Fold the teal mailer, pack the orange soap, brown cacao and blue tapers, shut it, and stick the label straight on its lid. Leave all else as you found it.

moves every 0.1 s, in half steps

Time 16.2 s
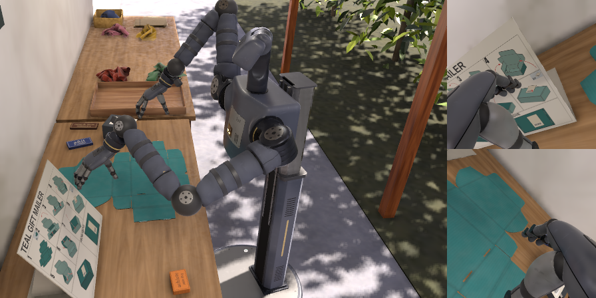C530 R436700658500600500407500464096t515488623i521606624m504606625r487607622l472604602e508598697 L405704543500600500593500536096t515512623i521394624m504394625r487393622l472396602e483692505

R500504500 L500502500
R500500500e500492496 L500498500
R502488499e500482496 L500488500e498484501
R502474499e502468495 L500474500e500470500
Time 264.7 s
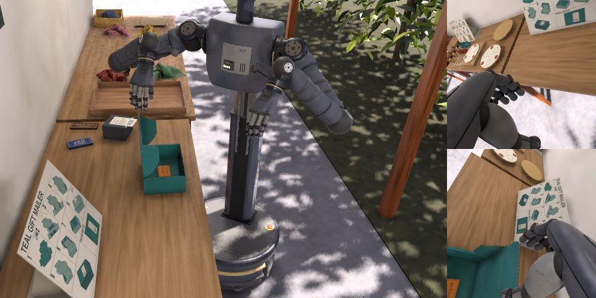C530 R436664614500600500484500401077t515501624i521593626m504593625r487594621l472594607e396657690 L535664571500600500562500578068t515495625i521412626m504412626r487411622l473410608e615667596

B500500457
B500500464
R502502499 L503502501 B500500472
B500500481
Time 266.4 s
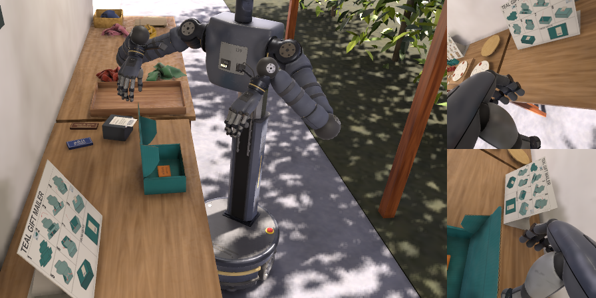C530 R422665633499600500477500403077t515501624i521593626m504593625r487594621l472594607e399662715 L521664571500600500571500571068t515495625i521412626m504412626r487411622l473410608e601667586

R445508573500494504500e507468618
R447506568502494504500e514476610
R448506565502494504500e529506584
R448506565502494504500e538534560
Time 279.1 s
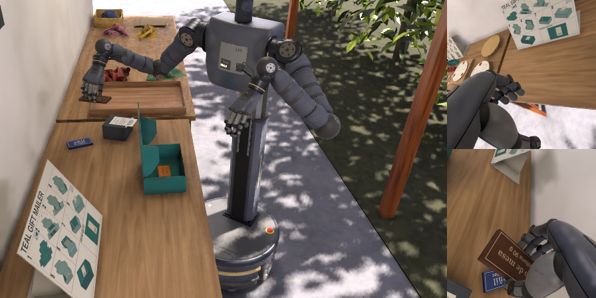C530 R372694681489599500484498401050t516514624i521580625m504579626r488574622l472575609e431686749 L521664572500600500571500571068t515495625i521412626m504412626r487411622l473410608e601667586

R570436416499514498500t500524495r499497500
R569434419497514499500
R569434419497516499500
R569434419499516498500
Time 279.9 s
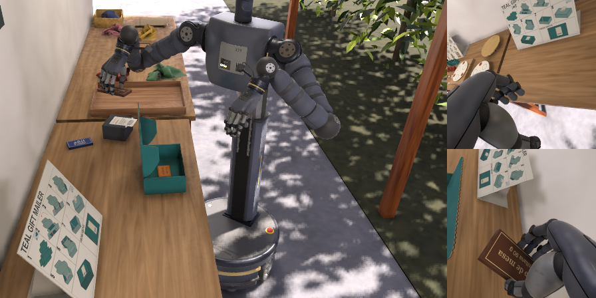C530 R403668646488599502462497408050t516514624i521579625m504579626r487574622l472575609e408672731 L521664572500600500571500571068t515495625i521412626m504412626r487411622l473410608e601667586

R582482439499520498500e457464410
R594492436498522496500e478494369
R597498437499522498500e490498360
R586500444500518500500e479456391
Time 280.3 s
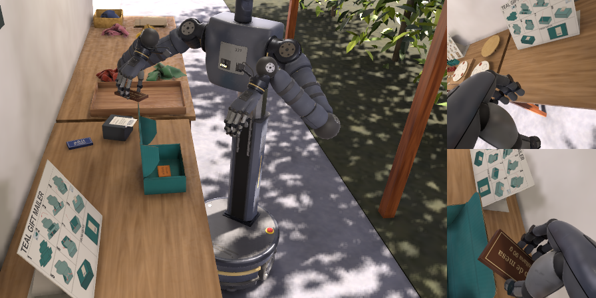C530 R423666633489599503447497415050t516514624i521579625m504579626r487574622l472575609e402668706 L521664572500600500571500571068t515495625i521412626m504412626r487411622l473410608e601667586

R576500455499516498500t499525495r501497499e470412419
R575508462499516498500e475400421
R583520465499516498500e488402411
R587534465499514498500e504414406
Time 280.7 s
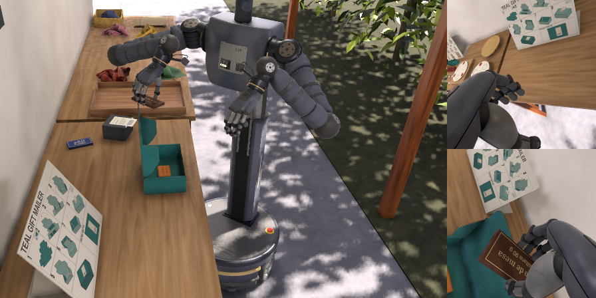C530 R438667625490599504439497421050t515514624i521579625m504579626r487574622l472575609e397648688 L521664572500600500571500571068t515495625i521412626m504412626r487411622l473410608e601667586

R583560474499510498500e516442418
R572588485e521468436
R543612498500498500500e511480466
R513620505500494500500e501504497
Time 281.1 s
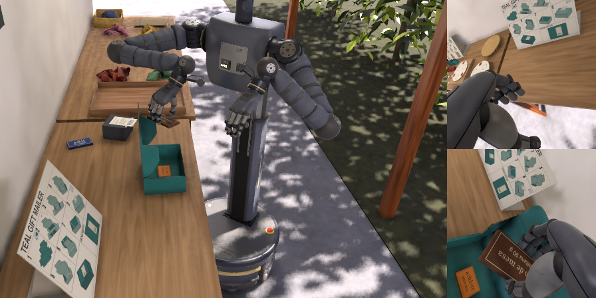C530 R453688621489599504436496423050t515514624i521579625m504579626r487574622l472575609e400640673 L522664572500600500571500571068t515495625i521412626m504412626r487411622l473410608e601667586

R500612504501492497500e499530513
R497594503501492497500e501538517
R499554503
R501518502
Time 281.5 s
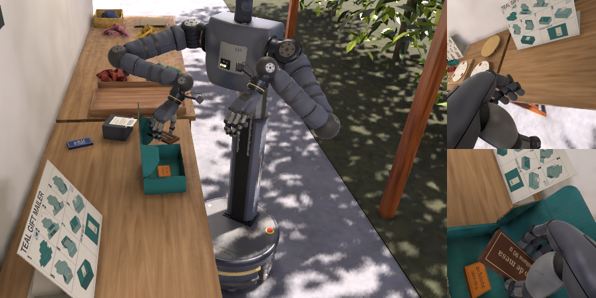C530 R452704622490599504439498420050t515514624i521579625m504579626r487574622l472575609e401646676 L521664572500600500571500571068t515495625i521412626m504412626r487411622l473410608e601667586

hold
hold
hold
hold
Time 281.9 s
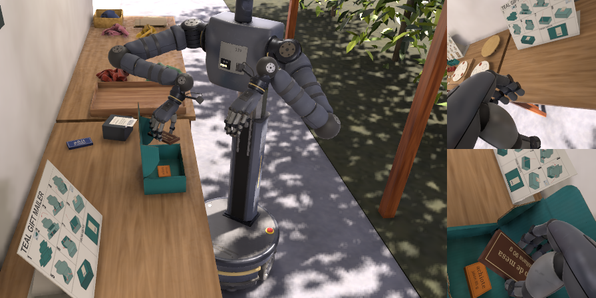C530 R452704622490599504439497420050t515514624i521579625m504579626r487574622l472575609e401646676 L521664572500600500571500571068t515495625i521412626m504412626r487411622l473410608e601667586

hold
L498502501
hold
hold
hold
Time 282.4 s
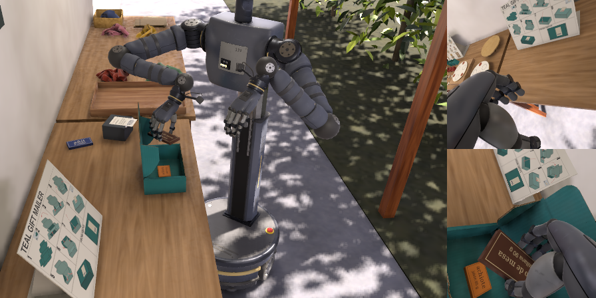C530 R452704622490599504439497420050t515514624i521579625m504579626r487574622l472575609e401646676 L521664572500600500571500571068t515495625i521412626m504412626r487411622l473410608e601667586

R500532500
R498566501
R496588502500502500500e511538504
R496594502e512536501
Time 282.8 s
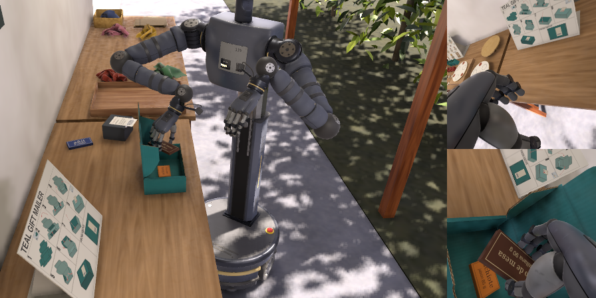C530 R452718622490599505439498421050t515514624i521579625m504579626r487574622l472575609e402652677 L521664572500600500571500571068t515495625i521412626m504412626r487411622l473410608e601667586

R499598503e514542502
R499598503e517544503
R499590503e519540503
R501578502e518536501
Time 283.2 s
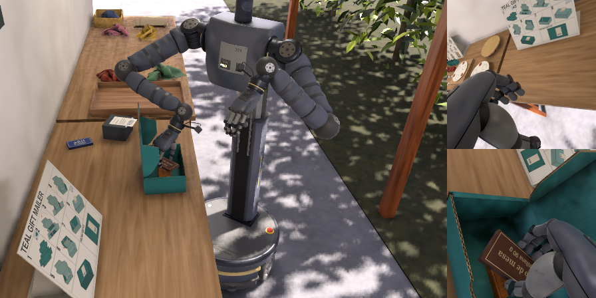C530 R452736622490599505439498421050t515514624i521579625m504579626r487574622l472575609e405661677 L521664572500600500571500571068t515495625i521412626m504412626r487411622l473410608e601667586

R501560502e513526501
R500540500
R500518500
hold
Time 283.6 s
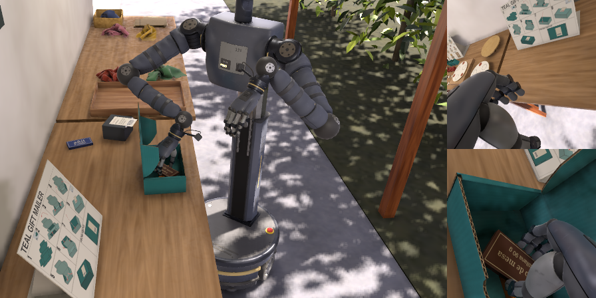C530 R452745622490599504439497421050t515514624i521579625m504579626r487574622l472575609e408666677 L521664572500600500571500571068t515495625i521412626m504412626r487411622l473410608e601667586

hold
Rt501524496i499487498m501491498
R500504500t501519498i499490499m501493499r500497499
Rt500506500i500497500m500498500r500499500
Rt500499500i500501500m499501500r500501500l500501500
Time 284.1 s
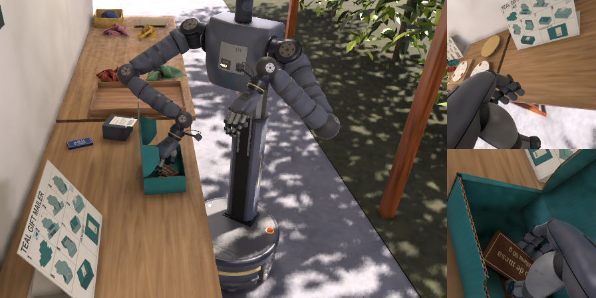C530 R452745622490599504439497421051t515513624i521579625m505579626r487574621l472575609e408666677 L521664572500600500571500571068t515495625i521412626m504412626r487411622l473410608e601667586

Rt500498500i500502500m500502500r500503500l500503500
Rt500497500i500503500m500503500r500504500l500504500
Rt500496500i500504500m500504500r500505500l500505500
Rt500492500i500509500m500508500r500515500l500513499
Rt500494500i500506500r500512500
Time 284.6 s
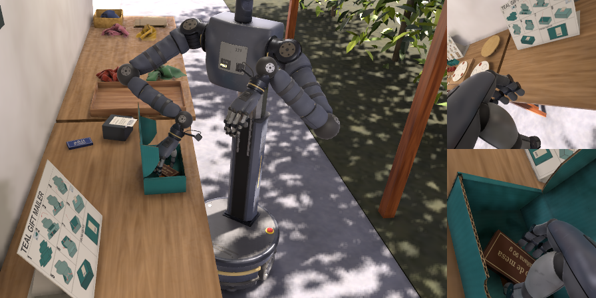C530 R452746622490599504439497421064t515507625i521586625m504585626r487582621l472584610e408666677 L521664572500600500571500571068t515495625i521412626m504412626r487411622l473410608e601667586

hold
hold
R500496500
R500464500500502500500
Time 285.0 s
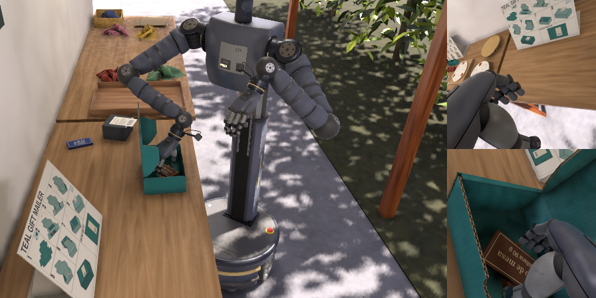C530 R452745622490599504439497421071t515504625i521589625m504589626r487590621l472591608e408666678 L521664572500600500571500571068t515495625i521412626m504412626r487411622l473410608e601667586

R499426498t500501500e483464497
R501396497500502500500e479448492
R502378499500504500500e479442492
R502370499500504500500e481442493
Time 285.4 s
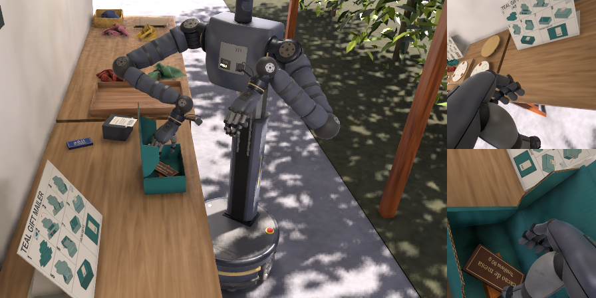C530 R452724622491599504437497423070t515504625i521589625m504589626r487590621l472591608e403656677 L521664572500600500571500571068t515495625i521412626m504412626r487411622l473410608e601667586

R504370498501504502500e484438485
R502370499501504502500e490438483
R501370497502504499500e492438486
R497370497e493408485
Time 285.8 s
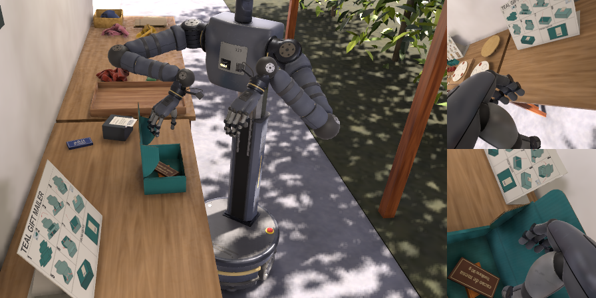C530 R452698622490599504435496424070t515504625i521589625m504590626r487590621l472591608e401643674 L521664572500600500571500571068t515495625i521412626m504412626r487411622l473410608e601667586

R487374499e488376497
R455388507e478392545
R424406517500494500500e467428598
R400438536500486500500
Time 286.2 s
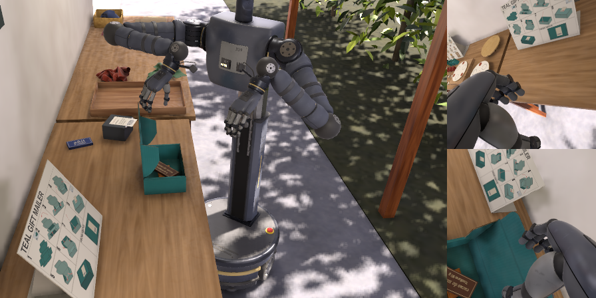C530 R446672622490599505435497424070t515504625i521589625m504590626r487590621l472591608e395622684 L521664571500600500571500571068t515495625i521412626m504412626r487411622l473410608e601667586

R388468553500480500500
R384488563500476500500
R387500571500474500500
R390508572500474500500
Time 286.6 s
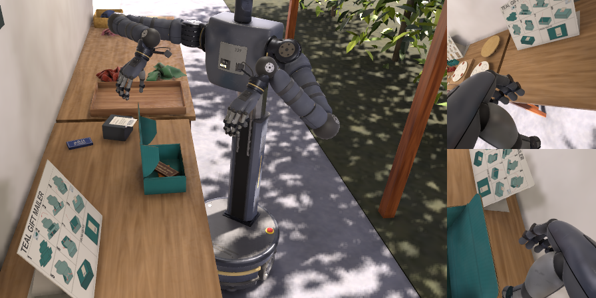C530 R418666636490599503450498414070t515504625i521589625m504590626r487590621l473591608e393625725 L521664572500600500571500571068t515495625i521412626m504412626r487411622l473410608e601667586

R391514569501472502500
R393534564501468502500 L502502499
R396554558501464502500
R401574553501462502500
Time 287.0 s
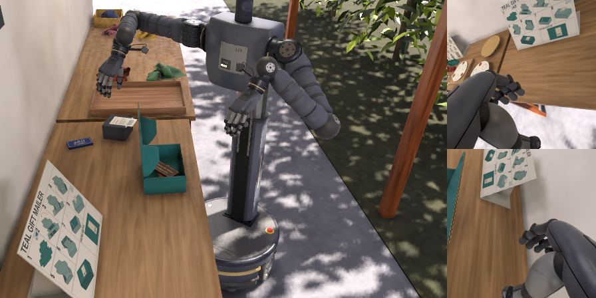C530 R398671649489599501468498405070t515504625i521589625m504590626r487590621l472591608e404628753 L521664572500600500571500571068t515495625i521412626m504412626r487411622l473410608e601667586

R408584548499462503500
R412590548499462503500 L499502498
R414590548501460502500
R411590547501460502500
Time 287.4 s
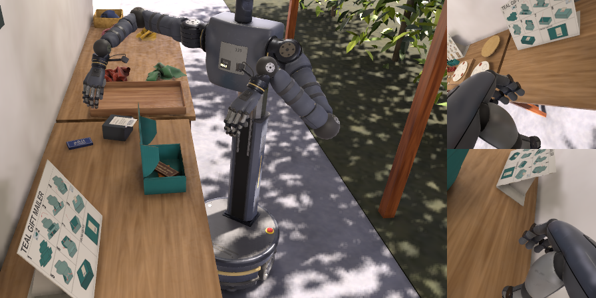C530 R378689660489599499496498400070t515504625i521589625m504590626r487590621l473591608e407627757 L521664572500600500571500571068t515495625i521412626m504412626r487411622l473410608e600667586

R412590544501460502500
R412590544502458504500
R415590545502460504500
R422588542501464502500
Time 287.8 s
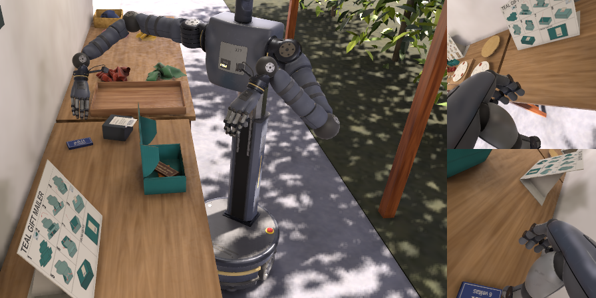C530 R357711671489599496530499405070t515504625i521589625m504590626r487590621l473591608e400630746 L521664572500600500571500571068t515495625i521412626m504412626r487411622l473410608e600667586

R429584536501468502500
R445584525499476503500
R467586515499486503500
R485562507
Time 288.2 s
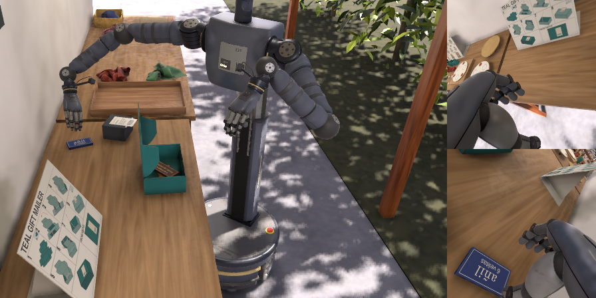C530 R345729676490599493547499412070t515504625i521589625m504590626r487590621l472591608e395640728 L521664572500600500571500571068t515495625i521412626m504412626r487411622l473410608e600667586

R497526503501498502500 L503502501
hold
hold
hold
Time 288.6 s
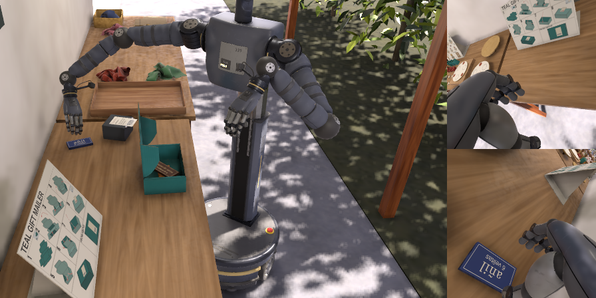C530 R345732677489599493548499412070t515504625i521589625m504590626r487590621l472591608e394642726 L521664572500600500571500571068t515495625i521412626m504412626r487411622l473410608e601667586

hold
R510530507503496501500t500496500i500503500m500503500r500503500l500503499e504516505
R519558513503494501500e507536501
R517574512t500497500i500503500e506552484
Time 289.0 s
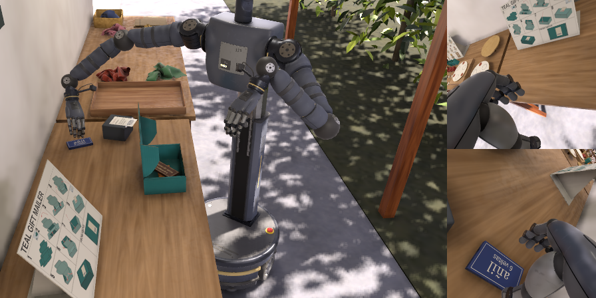C530 R347738678489599495550501413075t515502625i521592625m504592626r487592621l472594608e395646726 L521664572500600500571500571068t515495625i521412626m504412626r487411622l473410608e601667586

R509576505500498500500e511562471
R504566500e512560468
R502548499e512546473
R499524503e507522486 L500502500
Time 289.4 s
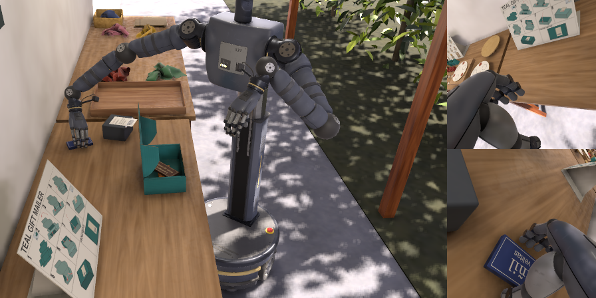C530 R348752679489599494551500414077t515501625i521593625m504592626r487593621l473594607e398659719 L521664572500600500571500571068t515495625i521412626m504412626r487411622l473410608e601667586

Re499504498
R500506500
Ri501499500
hold
